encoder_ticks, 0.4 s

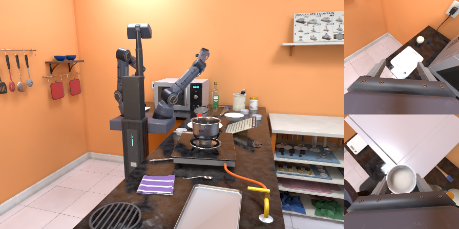R joints 39 32 60 53 -28 88 -44, 567 -317 1237, 33 38 -87, 75 -66 0, 73. L joints -113 34 -102 123 -33 42 71, 397 227 1147, 54 47 -70, 65 -76 0, 88. Torso joints 546. Base. Camera -1802 -768 1430, 93 27 -24, 28 -96 -1
2493,2409,2736,2653,1728,3053,1547,73,759,2430,887,3452,1677,2529,2860,88,546,0,0,2048

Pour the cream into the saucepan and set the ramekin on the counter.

2325,2496,2741,2592,1679,3104,1509,67,759,2430,886,3452,1677,2529,2860,88,546,0,0,2048
